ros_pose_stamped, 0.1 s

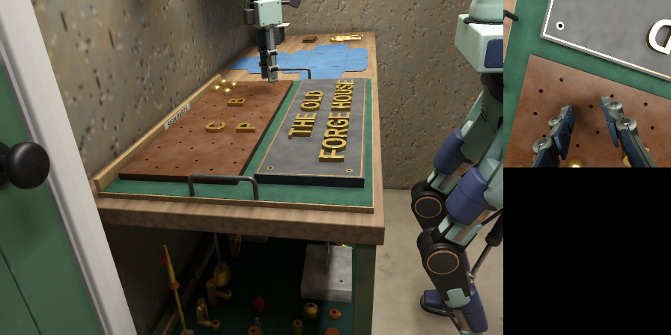R 570 32 929, -1 0 -100, -55 83 1, 40. Base. Camera 318 1087 1202, 26 -85 -46, -96 -25 -9
pose: {position: {x: 0.5696, y: 0.0322, z: 0.9287}, orientation: {x: 0.289, y: -0.957, z: -0.002, w: 0.005}}
gripper: {position: 0.0399}
base: {forward: 0.0000, left: 0.0000, turn_left: 0.000}

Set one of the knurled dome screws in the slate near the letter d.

pose: {position: {x: 0.6178, y: 0.0379, z: 0.9276}, orientation: {x: 0.200, y: -0.980, z: 0.001, w: 0.000}}
base: {forward: 0.0000, left: 0.0001, turn_left: 0.000}
